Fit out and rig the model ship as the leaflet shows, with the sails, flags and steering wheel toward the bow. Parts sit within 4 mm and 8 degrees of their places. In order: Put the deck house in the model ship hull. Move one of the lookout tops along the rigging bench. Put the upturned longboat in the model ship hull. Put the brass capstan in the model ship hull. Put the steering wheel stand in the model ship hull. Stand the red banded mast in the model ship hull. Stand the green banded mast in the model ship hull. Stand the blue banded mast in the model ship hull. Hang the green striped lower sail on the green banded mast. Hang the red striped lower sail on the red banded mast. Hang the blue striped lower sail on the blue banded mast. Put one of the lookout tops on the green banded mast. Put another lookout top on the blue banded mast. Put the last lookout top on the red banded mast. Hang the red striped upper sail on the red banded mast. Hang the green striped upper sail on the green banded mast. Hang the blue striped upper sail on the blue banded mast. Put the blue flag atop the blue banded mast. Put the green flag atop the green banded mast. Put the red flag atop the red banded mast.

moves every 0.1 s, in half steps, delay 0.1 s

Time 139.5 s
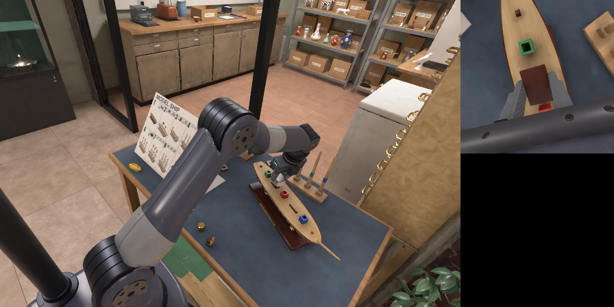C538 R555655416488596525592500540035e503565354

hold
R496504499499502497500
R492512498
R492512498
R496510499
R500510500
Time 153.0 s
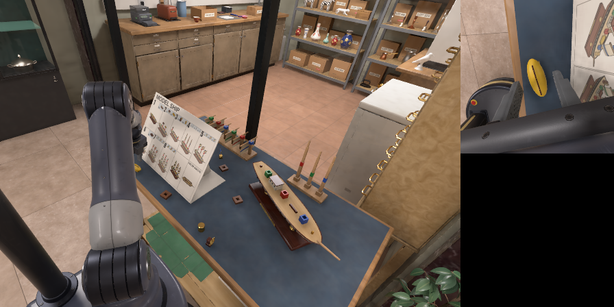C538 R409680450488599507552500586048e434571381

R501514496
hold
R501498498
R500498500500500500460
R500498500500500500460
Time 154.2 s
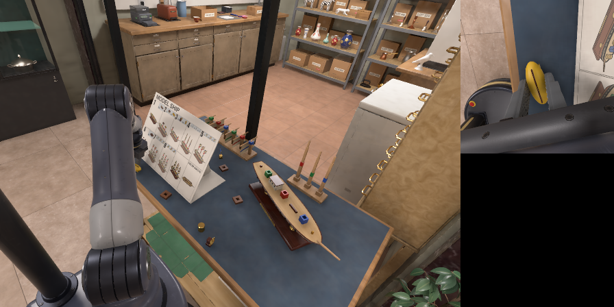C538 R409684450488599507552500586025e433574383

R509460490
R531448470500504500500
R554446448500508500500
R576448434500510500500
R588456427498512499500
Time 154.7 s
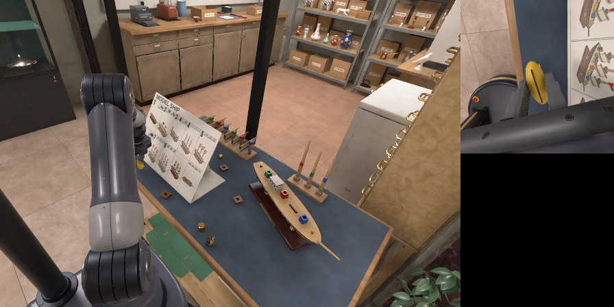C538 R417673442488599508555500584025e437564376

R596462423498512499500
R600466425500512500500
R603468428499512497500
R604470430499512497500
R607474433498512499500
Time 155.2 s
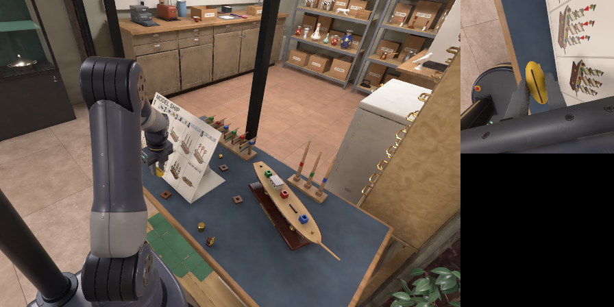C538 R444663422489599509564500577025e450549358

R610476436500514500500
R613476441500514500500
R617478443499514497500
R619480448499512497500
R621482450498512499500
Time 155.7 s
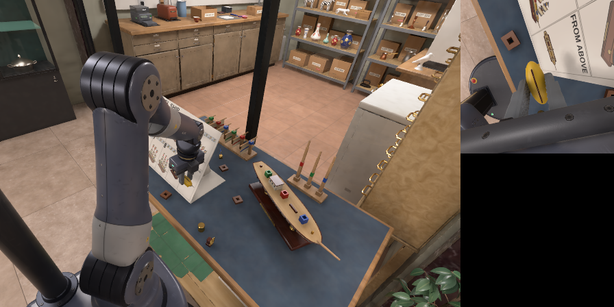C538 R473658406490599510573500568025e460543343

R624482453498514499500
R625484458501514498500
R623486463501514498500
R625488468499512497500
R629490470498512499500
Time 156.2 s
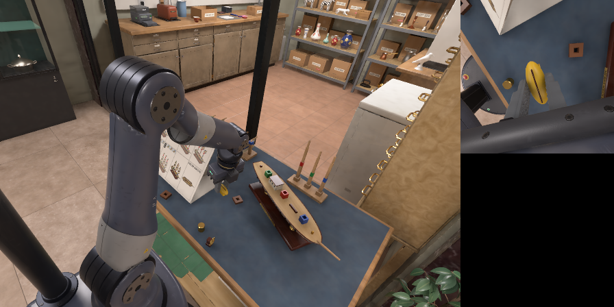C538 R506653395492599511581500558025e470542337

R628494474500514500500
R631496479501514498500
R628498482501512498500
R626502486500512500500
R625506489500514500500
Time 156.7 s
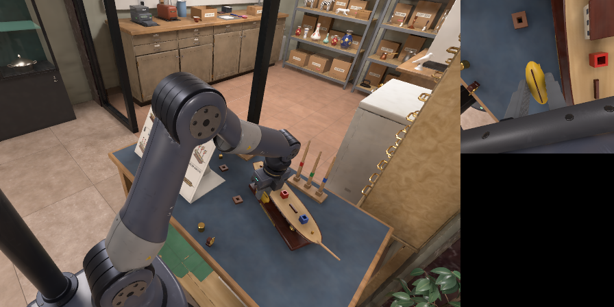C538 R540652389493599512588500548025e486548339

R613514494501512498500
R597520497501510498500
R563526499
R536526499501504498500
R513514500
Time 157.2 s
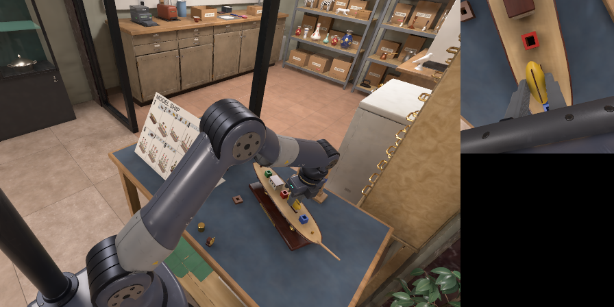C538 R565657388494599513591501541025e504560343

R503504499
hold
hold
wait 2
R497504501
R496512501502502501500
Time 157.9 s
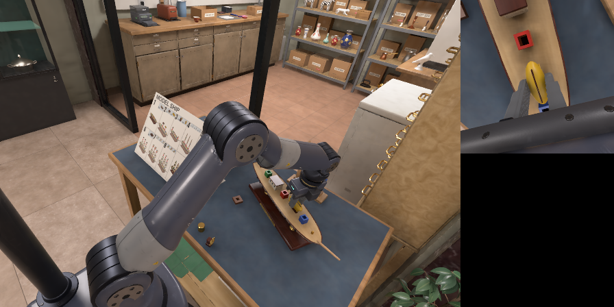C538 R566658388495599513592500540025e506562344

R496514501
R498510499502500501500
R499508497
R499510497
R498510499
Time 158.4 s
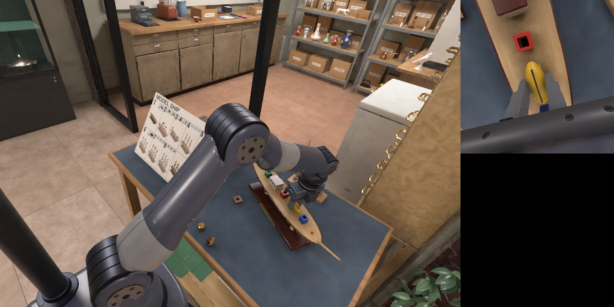C538 R566662389494599514592500539025e507562344

R498510499
R498506499
hold
hold
R498506499500500500518
hold
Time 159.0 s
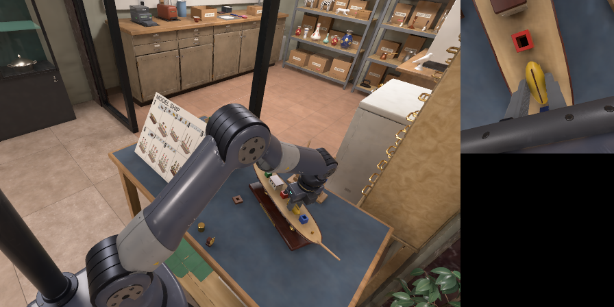C538 R566663389494599514592500539025e507563344

hold
hold
R501486498
R501468498
R494454498500498500500
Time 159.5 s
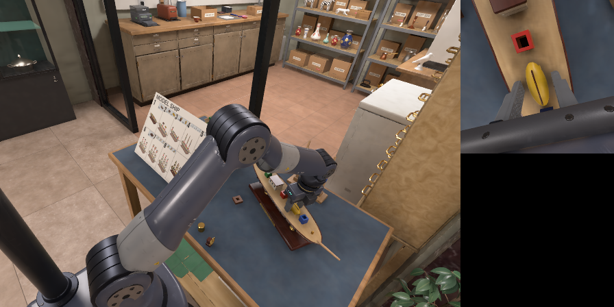C538 R566663389494599514592500539043e507563344

R486448498500494500500
R462458494499484502503
R430476488499470502500
R400492485499458504500
R381500483499448504500
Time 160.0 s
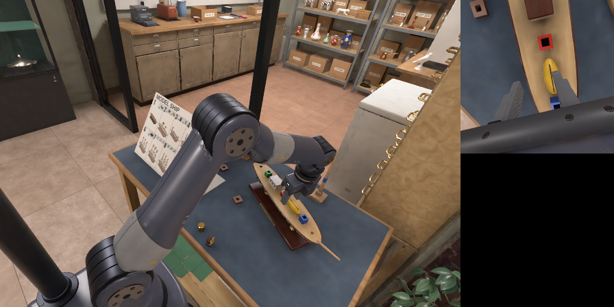C538 R558653387492599513586501551046e500556341

R374508481501444504500
R371514482500444506500
R371518482502446507500
R374524481504446508500
R376530482503446509500
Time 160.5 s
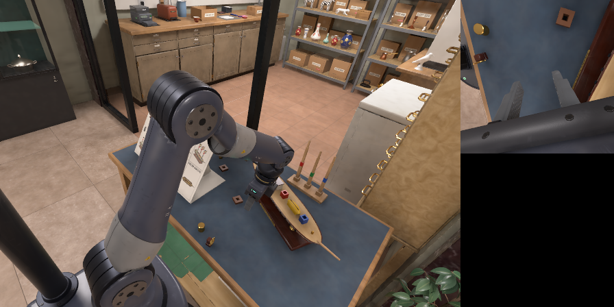C538 R524656383483598506551503586046e483547338

R377538484503446509500
R387544485506452508500
R402552484506460508500
R430552488504470508500
R460546494503484505500
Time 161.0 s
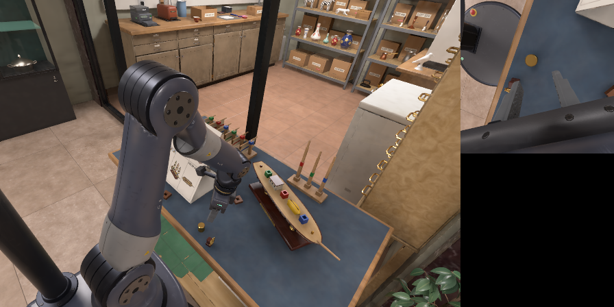C538 R493667378474597500506501600046e475544339

R484530497501494503500
R494514498
R500502500
hold
hold
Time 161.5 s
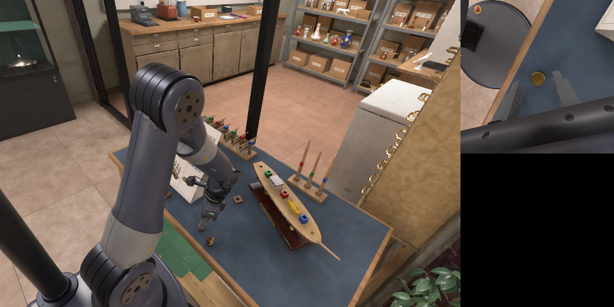C538 R487674377472596499498500600046e477547344

R499512497
R495528496
R495536496
R499536497
R501530498
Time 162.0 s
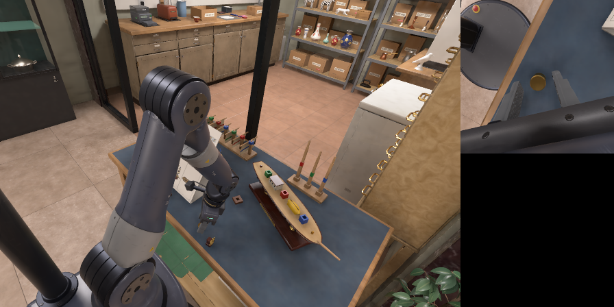C538 R487680377472596499498501600046e479549348

R500522500
hold
R501502498
hold
R501500498502500501460
